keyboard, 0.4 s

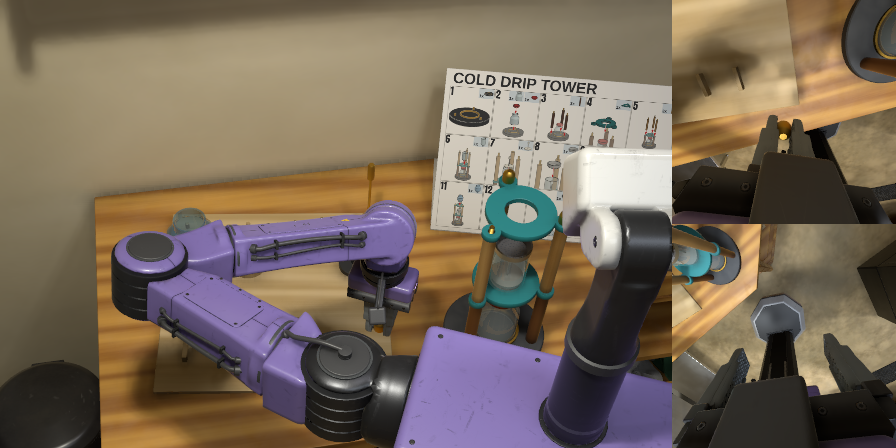R 444 969 778, 0 100 0, 96 0 -28, 94. L 93 1230 914, 1 100 0, 95 -1 -32, 17. Base. Camera 1377, 2 74 67, 100 -2 0

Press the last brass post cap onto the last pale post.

L> d13 r91 w4 x10
